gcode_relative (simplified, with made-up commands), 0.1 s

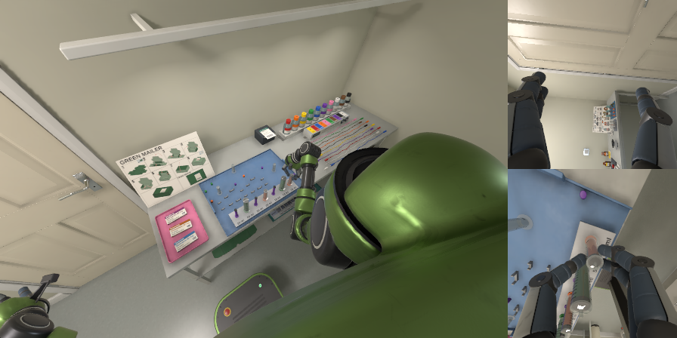R 459 -537 110, -7 -4 -100, -90 -42 8, 15, tips 0 -16 144, 12 16 146, -12 16 146. L 467 482 388, 83 56 0, 0 0 -100, 126, tips 0 75 145, 12 -74 147, -12 -74 147. Base. Head -33 52. Camera 95 -42 899, 52 -34 -78, -55 -84 0

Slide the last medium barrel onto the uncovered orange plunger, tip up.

T1 G91 G1 X0.0 Y0.1 Z3.1 A0.2 B-0.1 C0.2 S23.0
T1 M100 (thumb) 0.0 -4.0 0.6
T1 M100 (index) 0.0 3.6 0.0
T1 M100 (middle) 0.0 4.1 0.0
